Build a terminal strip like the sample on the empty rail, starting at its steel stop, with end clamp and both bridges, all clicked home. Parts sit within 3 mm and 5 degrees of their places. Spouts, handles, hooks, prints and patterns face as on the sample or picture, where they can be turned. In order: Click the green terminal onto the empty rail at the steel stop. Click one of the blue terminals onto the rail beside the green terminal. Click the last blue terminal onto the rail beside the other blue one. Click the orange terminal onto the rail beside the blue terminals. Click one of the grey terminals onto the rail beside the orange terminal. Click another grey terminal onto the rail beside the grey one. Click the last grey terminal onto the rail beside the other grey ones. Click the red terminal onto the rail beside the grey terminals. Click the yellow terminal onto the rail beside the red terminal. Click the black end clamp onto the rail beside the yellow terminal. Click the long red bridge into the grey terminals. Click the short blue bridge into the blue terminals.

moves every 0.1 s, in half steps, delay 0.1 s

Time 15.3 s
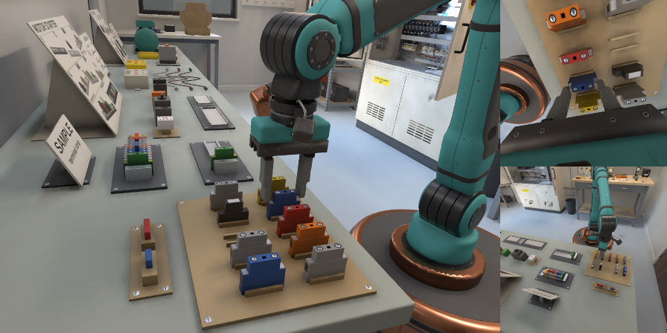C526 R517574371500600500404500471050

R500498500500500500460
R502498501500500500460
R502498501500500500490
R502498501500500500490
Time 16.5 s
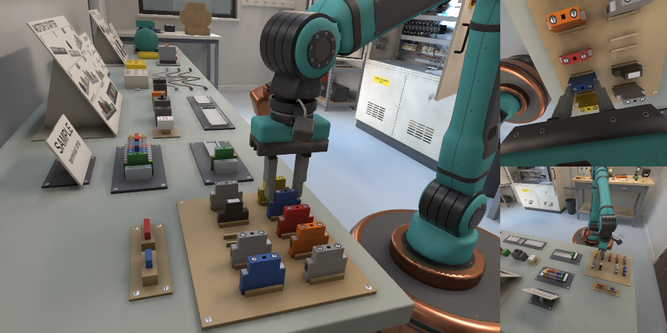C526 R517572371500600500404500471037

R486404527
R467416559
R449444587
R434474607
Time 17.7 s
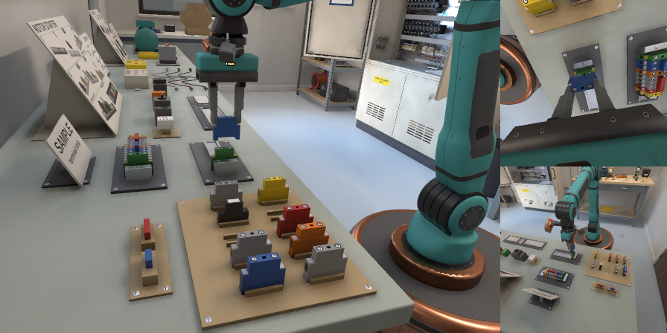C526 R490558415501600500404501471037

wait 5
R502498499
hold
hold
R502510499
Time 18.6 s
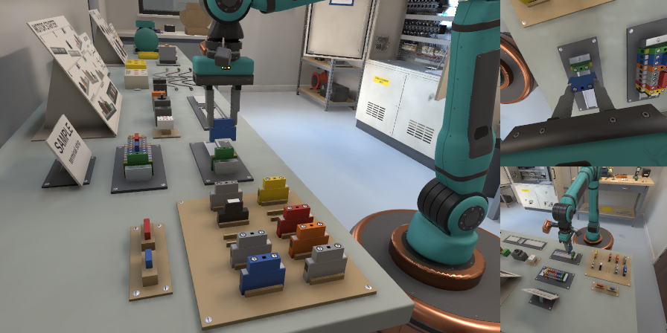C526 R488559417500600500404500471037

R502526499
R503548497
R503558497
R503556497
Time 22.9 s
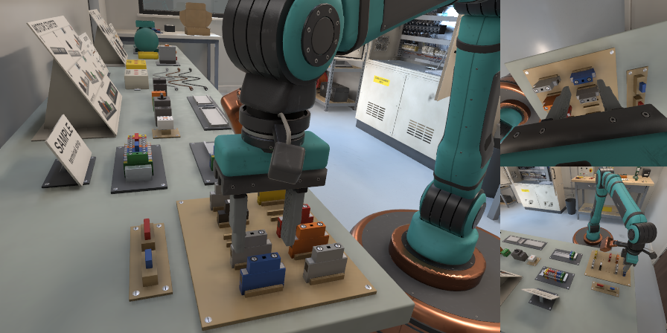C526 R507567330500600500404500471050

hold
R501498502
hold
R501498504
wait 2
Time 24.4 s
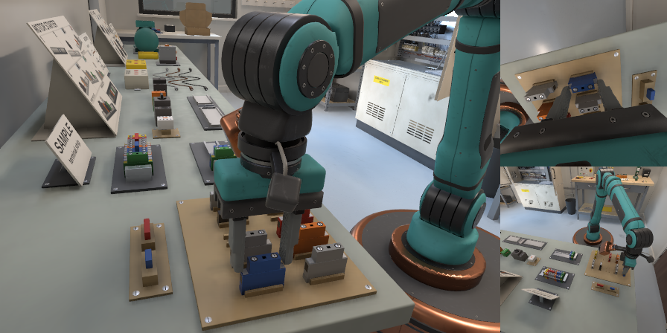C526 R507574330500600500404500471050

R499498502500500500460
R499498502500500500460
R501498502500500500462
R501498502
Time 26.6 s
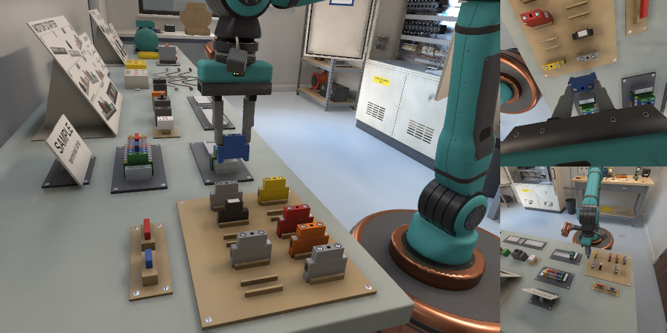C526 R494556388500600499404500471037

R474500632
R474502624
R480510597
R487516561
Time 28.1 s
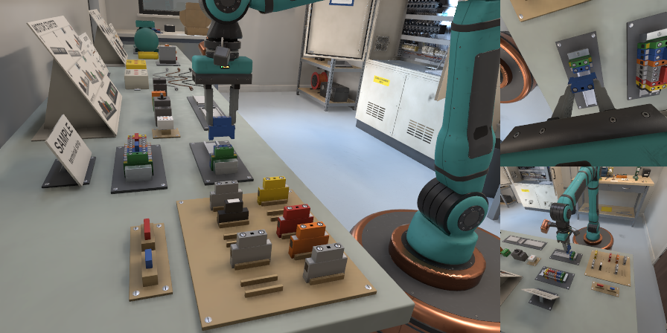C526 R488559420500600500404500471037

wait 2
R502512499
R502526499
R502546499
R502556499
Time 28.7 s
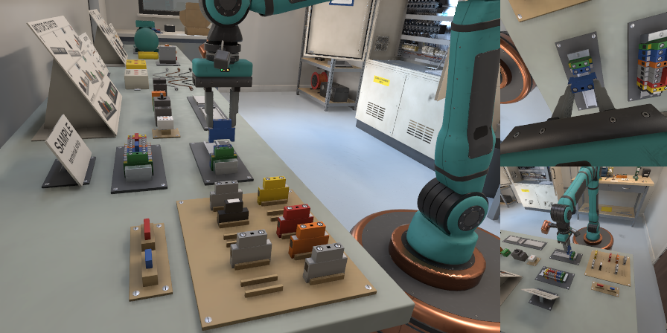C526 R488562419500600500404500471037

R502554499
R502542499
R502534499
R502530499
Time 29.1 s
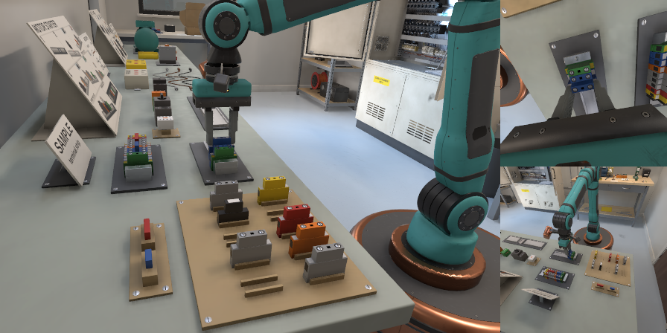C526 R488571419500600500404500471037

R502528499
R502528501
R502530501
hold
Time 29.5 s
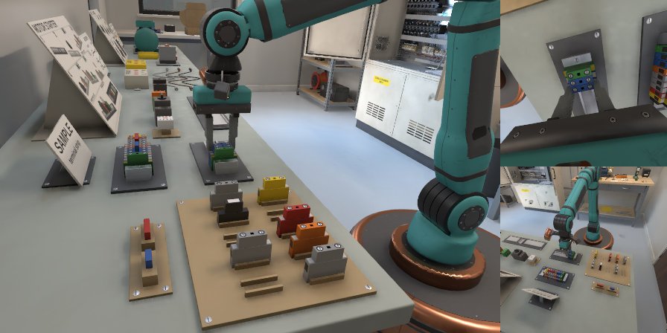C526 R488574419500600500404500471037

R502520501
R502508501
R502500501
R502494501
R502492501
hold
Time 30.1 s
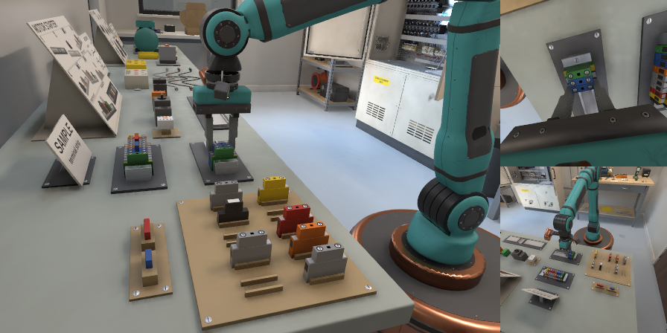C526 R488574419500600499404500471037

hold
R503494499502500501513
hold
R502482499
R505466497
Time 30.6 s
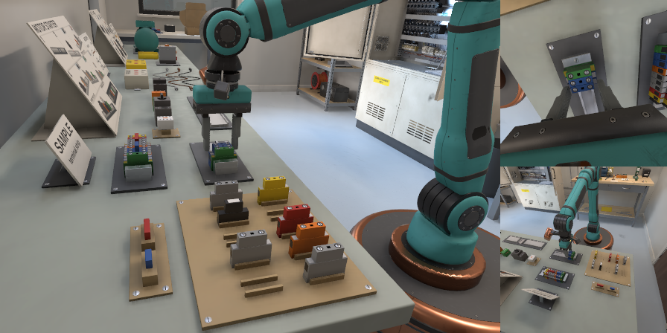C526 R488573419499600500404500471050

R515450479
R526446456
R540462422
R552480399
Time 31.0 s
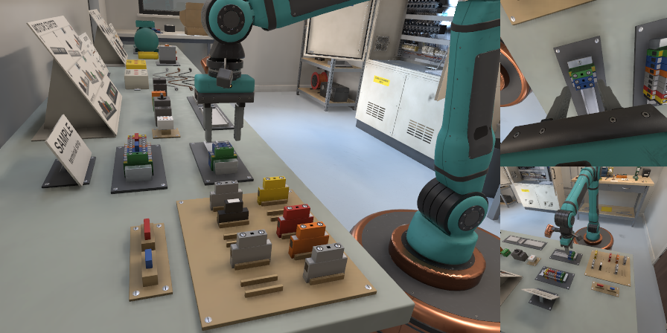C526 R490566416500600500404500471050

R560494384
R562496383
R562498383
R563498381
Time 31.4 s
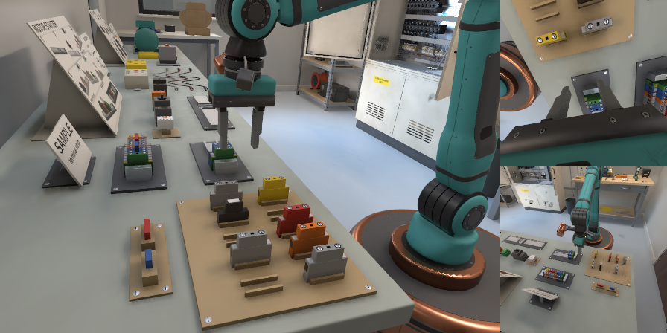C526 R499564396499600501404500471050

R563498381
R563498381
R560498382
R560500382
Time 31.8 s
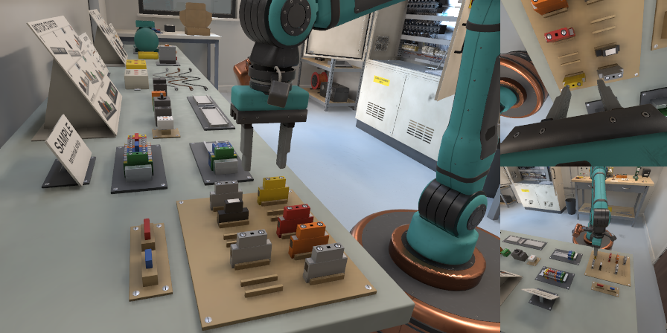C526 R510564375499600501404500471050

R560502384
R557504392
R545512418
R528518448
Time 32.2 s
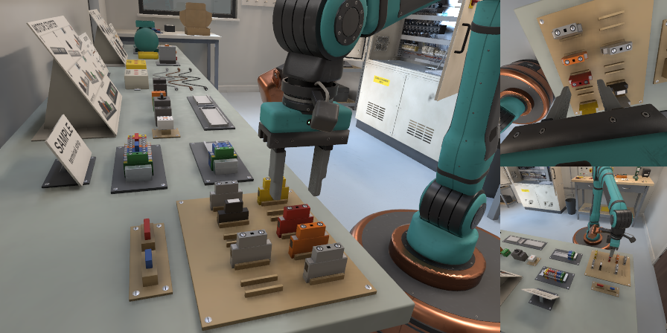C526 R521565354499600501404500471050

R513516477
hold
hold
R501496502498500499500
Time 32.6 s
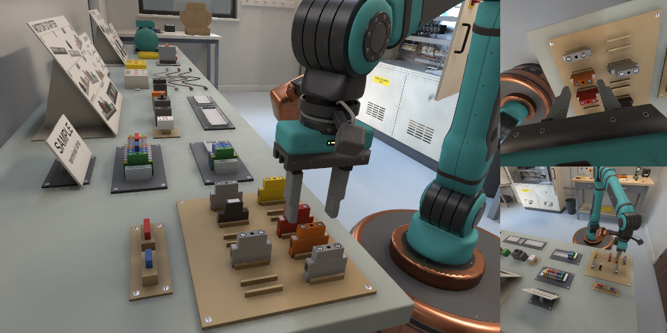C526 R524568347500600501404500471050

hold
hold
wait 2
R499498502
R499498504
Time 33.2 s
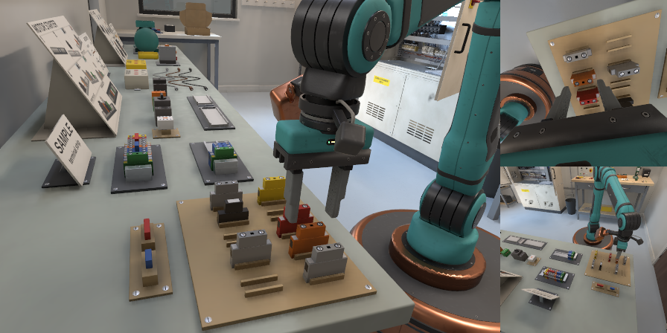C526 R524568347500600500404500471050

hold
hold
hold
R501508502
R501520502
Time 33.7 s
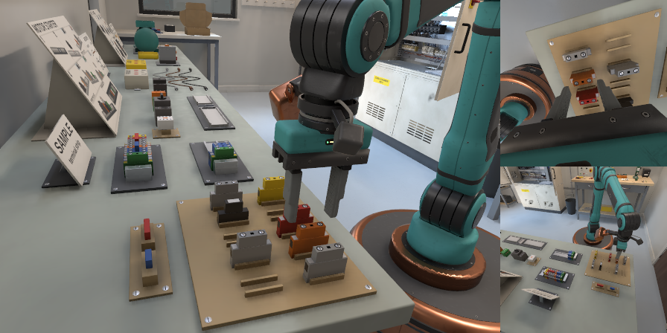C526 R524568347500600500404500471050

R501530502
R501530502
R501520502
R499508502
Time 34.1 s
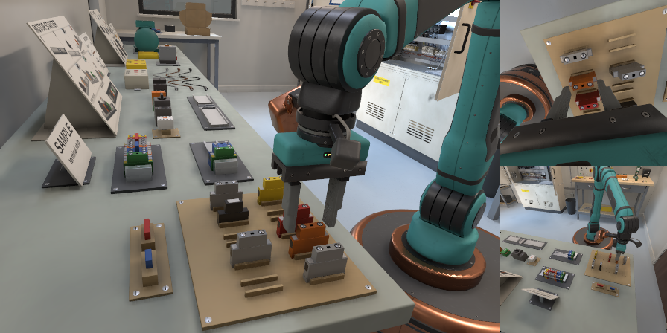C526 R524572347500600500404500471050

hold
hold
R501498502500500500460
R502498501500500500460
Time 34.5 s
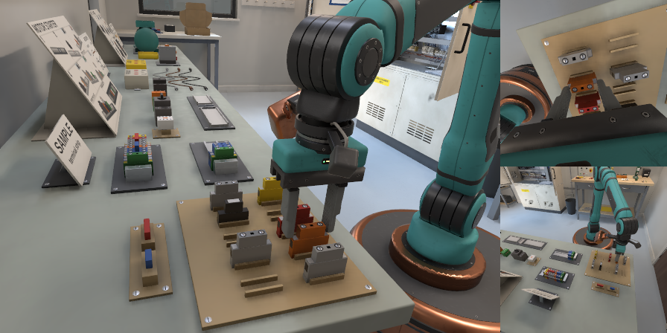C526 R524574347500600500404500471050

R502498501500500500460
R502498501500500500490
R501498502500500500490
R501498502500500500490
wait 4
R501482502
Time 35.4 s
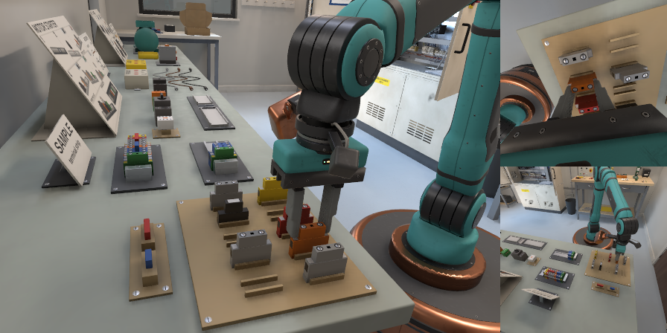C526 R524574347500600500404500471037

R499462504
R497430510
R491410522
R476416551
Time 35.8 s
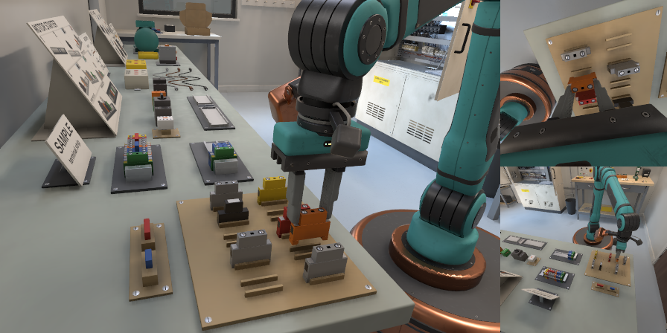C526 R524566348500600500404500471037

R460438582
R450466604
R447484613
R446494615
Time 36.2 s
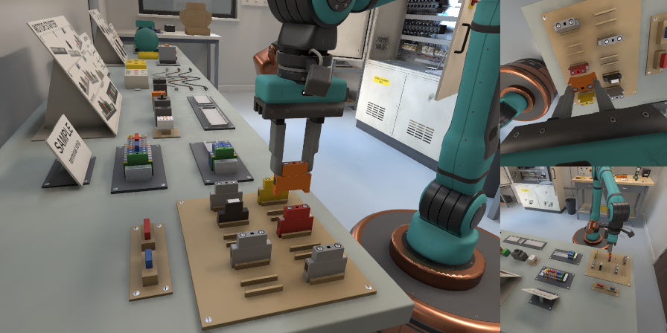C526 R517556363500600500404500471037

R443498616
R443498616
R445498617
R446498615
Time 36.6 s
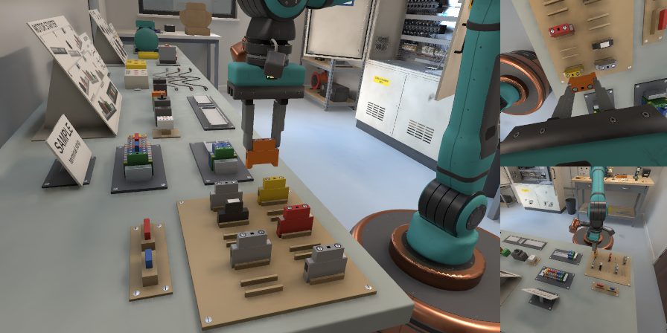C526 R506556383500600499404500471037

R446500615
R444500614
R444500615
R446500613
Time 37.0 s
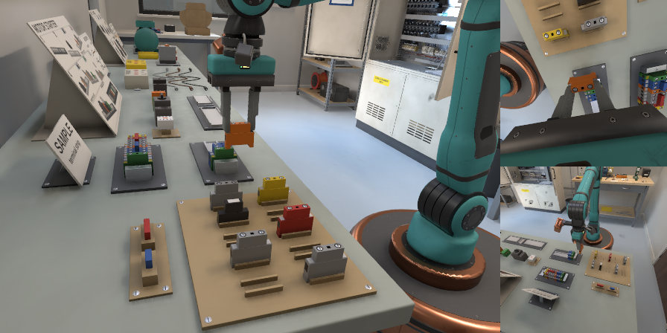C526 R496556404500600499404500471037

R449504606
R463510581
R476518549
R491514522
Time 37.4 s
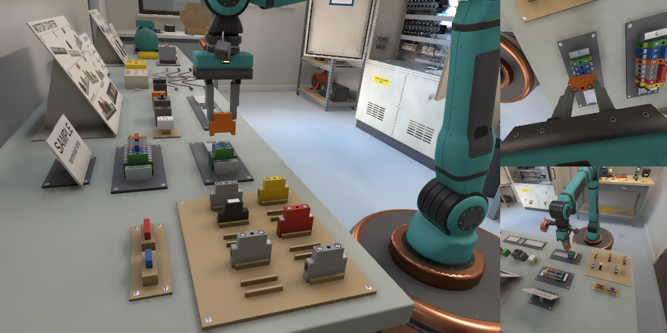C526 R487557421500600499404500471037

hold
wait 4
R502498499
R503498497
hold
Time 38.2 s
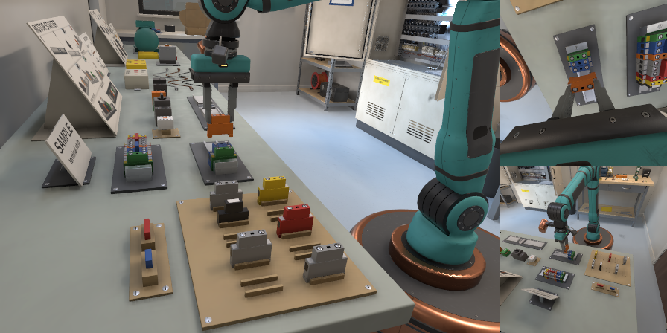C526 R486559423500600500404500471037

hold
hold
R502510499
R502526499
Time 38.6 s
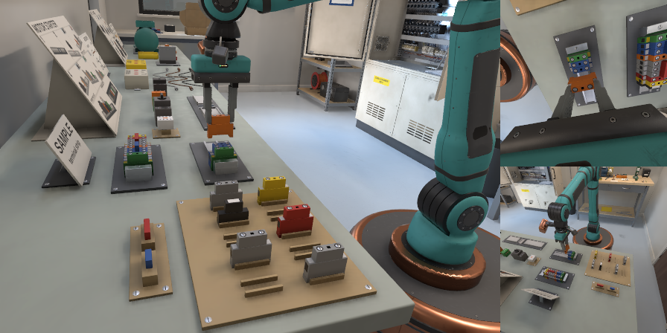C526 R487559423500600500404500471037

R502546499
R502556499
R502554499
R502542499
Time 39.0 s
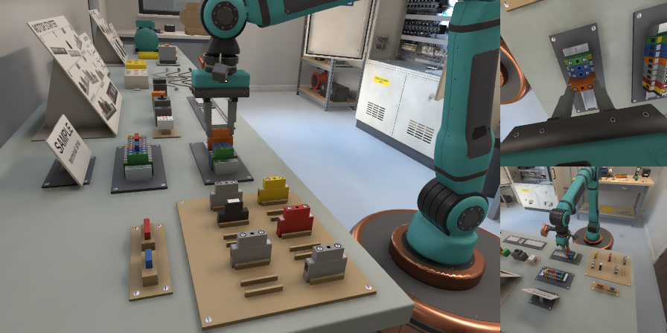C526 R487568422500600500404500471037

R502534499
R502528499
R502526499
R502528501
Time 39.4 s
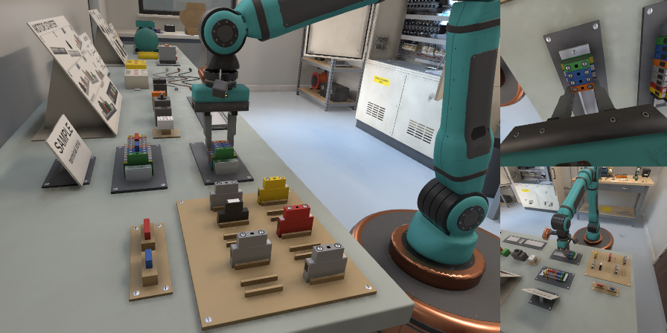C526 R487574422500600500404500471037

R502530501
R502528501
R502518501
R502506501
R502498501
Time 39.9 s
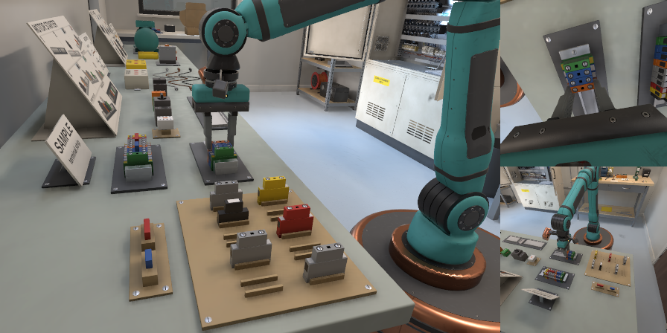C526 R487574422500600500404500471037

R502492501
R502490501
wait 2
R502494501501500498513
hold
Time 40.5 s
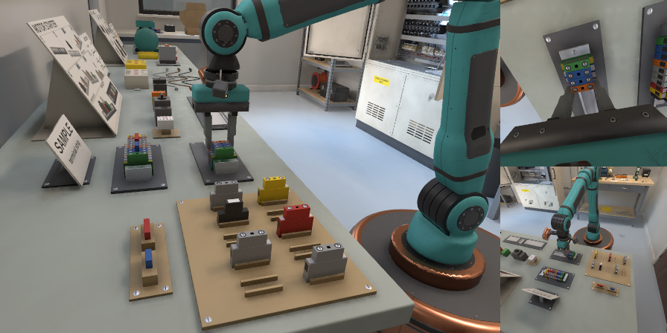C526 R487574422500600500404500471038

R502480499
R504464495
R507450471
R511448443
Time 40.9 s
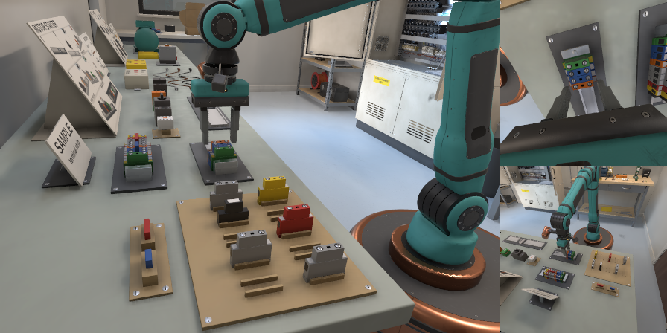C526 R487570422501600500404500471050

R514464406
R517480382
R522494367
R523498363
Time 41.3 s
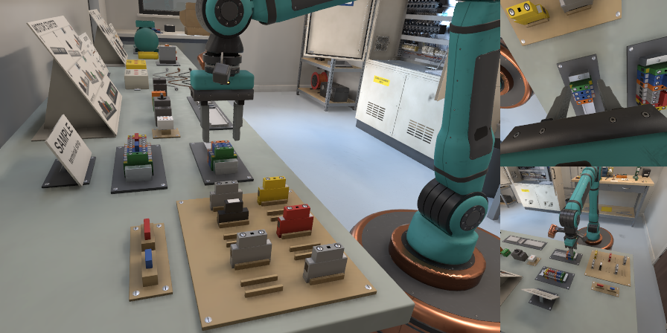C526 R489564405501600500404501471050

R522500365
R519504374
R514512404
R510518438
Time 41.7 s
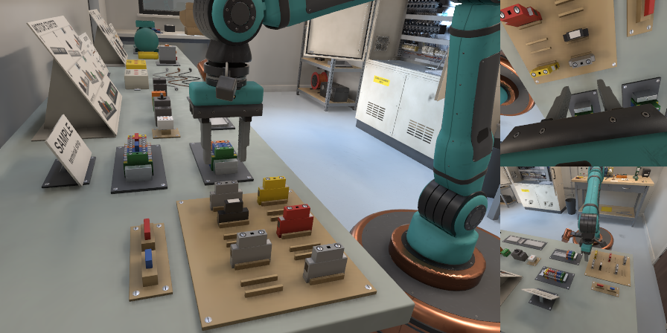C526 R493565381500600501404501471050

R507516471
hold
hold
hold
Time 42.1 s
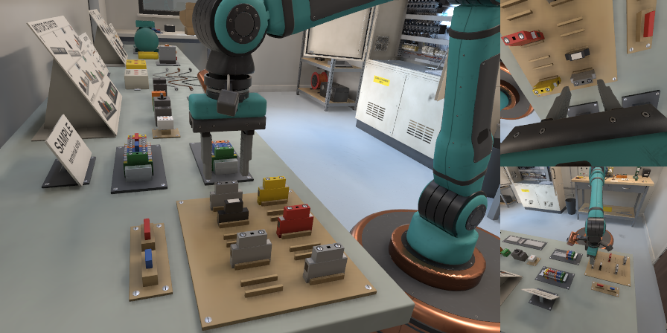C526 R493567375501600500404501471050

hold
hold
R501498502
hold
R501498502
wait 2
R502510501
R502522501
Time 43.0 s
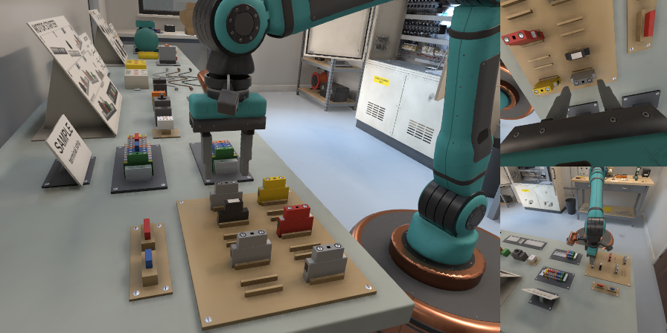C526 R493568376501600500404501471050

R502530501
R502528501
R502518501
R502508501
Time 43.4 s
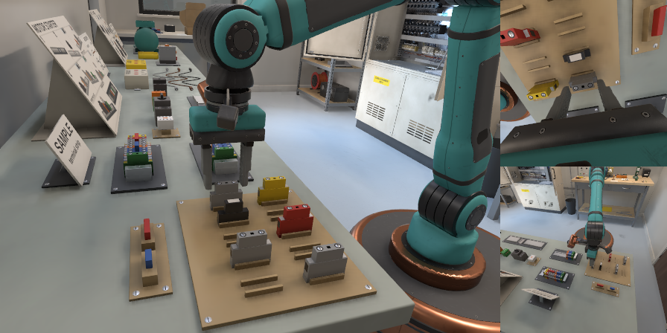C526 R493573376501600500404501471050

hold
hold
R501498502499500502460
R501498502499500502460
R502498501500500500460
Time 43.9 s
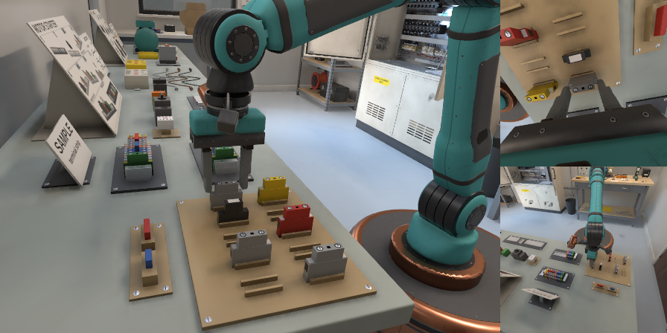C526 R493574376500600500404500471042

R500498500500500500490
R500498500500500500490
R502498501500500500490
hold
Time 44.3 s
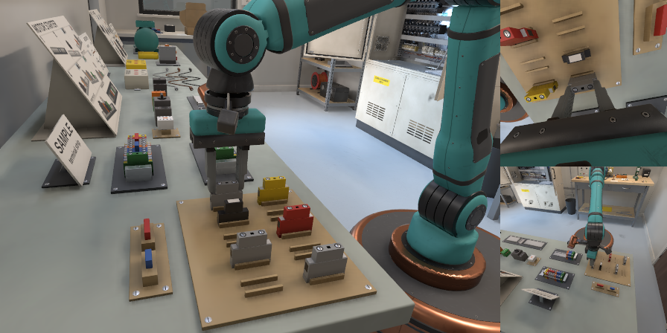C526 R493574376500600500404500471037

R502498501
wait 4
R502482501
R501462502
R501430511
R498408527
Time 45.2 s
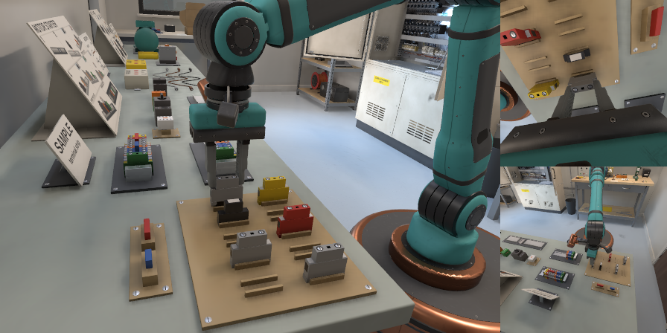C526 R493570376500600500404500471037

R493414558
R486440592
R483468616
R482486626
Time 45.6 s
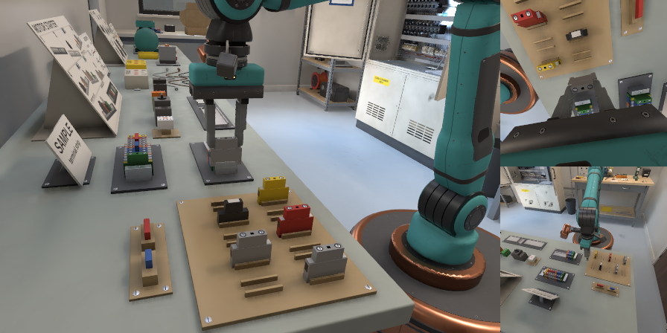C526 R492557387500600500404500471037

R481496628
R481498628
R484500627
R484502619
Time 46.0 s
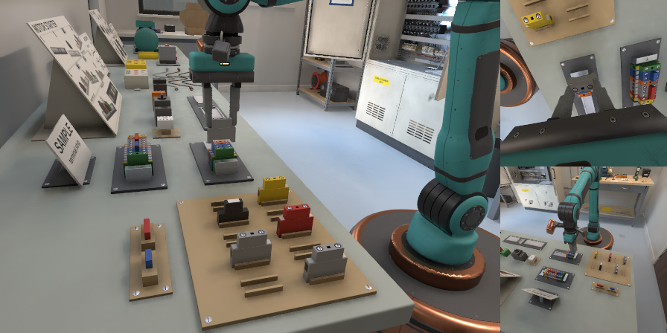C526 R488556410501600499404500471037

R489512589
R493518556
R498514527
hold
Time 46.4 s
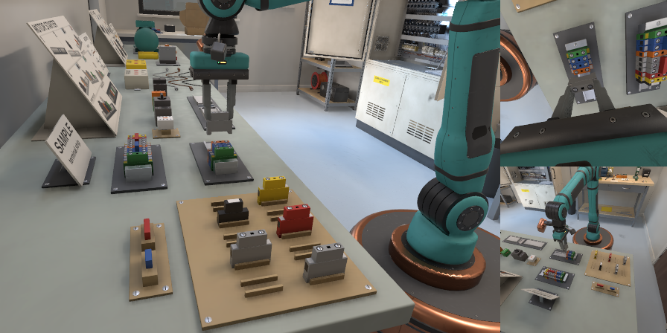C526 R486559425501600499404500471037

R502500501
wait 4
R502496499
R503496497
hold
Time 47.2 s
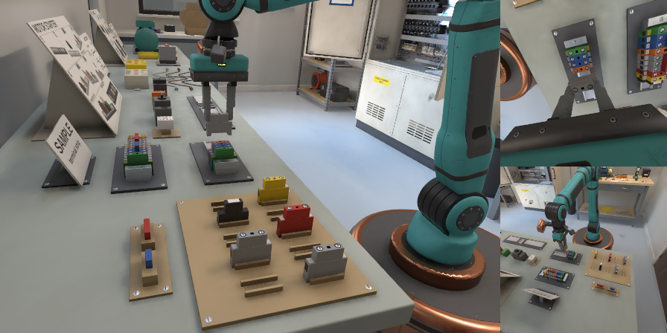C526 R486559426500600500404500471037

hold
hold
R502512501
R502528501
R502546499
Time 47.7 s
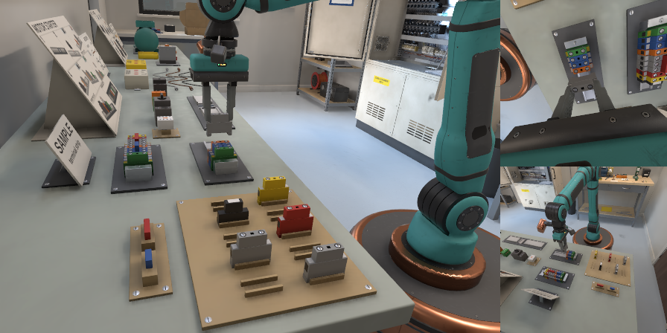C526 R486560425500600500404500471037

R503554497
R503552497
R502542499
R502534499
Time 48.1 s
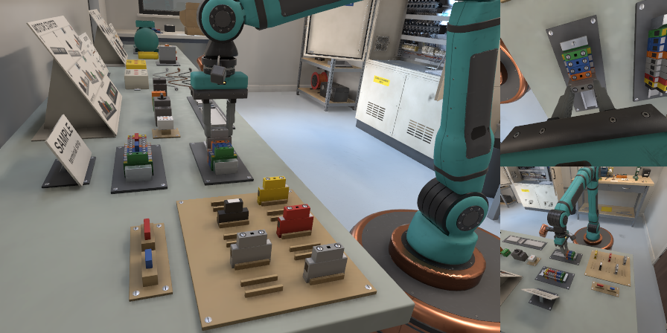C526 R486569425501600500404501471037

R502530499
R502526499
R502528501
R502530501
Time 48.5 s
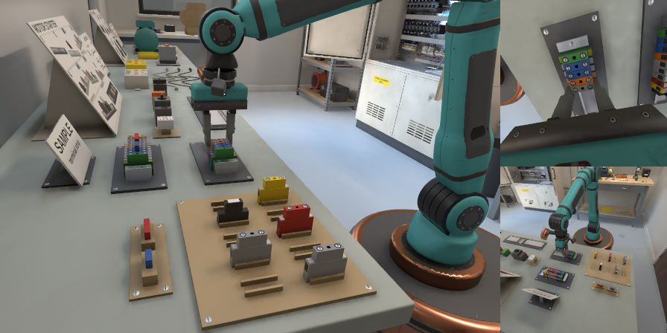C526 R486574425500600500404500471037

R502528501
R502518501
R502508501
R502500501
R502494501
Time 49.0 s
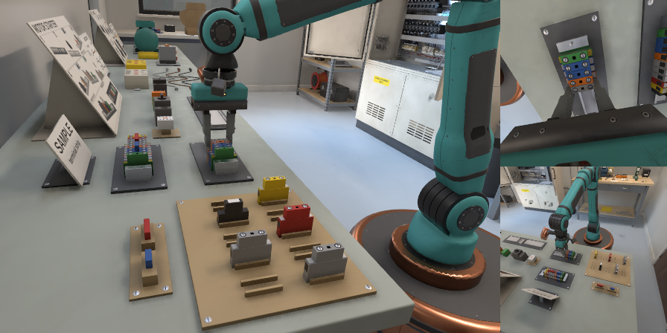C526 R486574425500600499404500471037

R502492501
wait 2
R502494501502500501513
hold
R502482501
